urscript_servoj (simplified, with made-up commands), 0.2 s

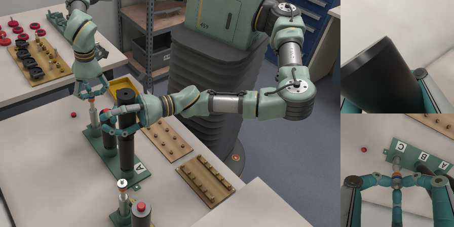R joints 95 34 -95 85 -119 106 132, 563 -195 208, 0 0 -100, 41 91 0, 19, tips 0 -18 132, 15 8 133, -15 8 133. L joints 85 32 -102 101 -14 -45 -146, 685 9 320, 83 -56 0, -56 -83 0, 28, tips 0 -14 123, 21 -18 149, -22 -10 147. Torso joints 326. Base. Camera 1047 434 871, -61 -39 -69, -59 81 7
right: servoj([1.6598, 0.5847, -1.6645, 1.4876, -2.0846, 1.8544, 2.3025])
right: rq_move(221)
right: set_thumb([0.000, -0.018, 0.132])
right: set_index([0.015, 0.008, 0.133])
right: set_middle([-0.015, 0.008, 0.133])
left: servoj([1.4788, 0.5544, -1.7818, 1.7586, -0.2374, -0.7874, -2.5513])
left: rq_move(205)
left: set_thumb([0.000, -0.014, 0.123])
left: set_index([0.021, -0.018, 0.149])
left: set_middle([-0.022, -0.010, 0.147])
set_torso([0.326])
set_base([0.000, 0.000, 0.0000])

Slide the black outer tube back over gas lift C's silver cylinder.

right: servoj([1.6530, 0.5866, -1.6643, 1.4894, -2.0877, 1.8481, 2.3058])
right: rq_move(248)
right: set_thumb([0.000, -0.015, 0.130])
right: set_index([0.009, 0.005, 0.129])
right: set_middle([-0.009, 0.005, 0.129])
left: servoj([1.4849, 0.5547, -1.7855, 1.7609, -0.2265, -0.7867, -2.5551])
left: rq_move(198)
left: set_thumb([-0.001, -0.028, 0.110])
left: set_index([0.023, -0.008, 0.148])
left: set_middle([-0.020, 0.003, 0.144])
set_base([0.000, 0.000, 0.0001])
